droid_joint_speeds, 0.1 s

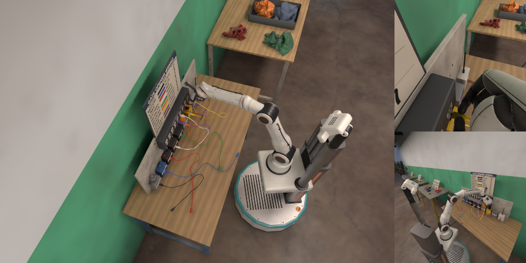R joints 35 22 80 -37 63 83, 636 -438 249, 52 7 -85, -38 -87 -31, 0, tips 24 52 155, 26 80 156, 9 64 89, -14 61 80, -32 59 73. Torso joints 466. Base. Camera 560 721 1819, 2 -50 -87, -100 5 -5

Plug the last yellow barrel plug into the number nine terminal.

[-0.01, 0.09, -0.12, -0.01, 0.04, -0.02, 1.00, 0.000, 0.000, 0.000, 0.000, 0.000, 0.000, 0.000, 0.000, -0.012, 0.000, 0.000, 0.000, 0.000, 0.000, 0.000, 0.000, 0.000, 0.000, 0.00]
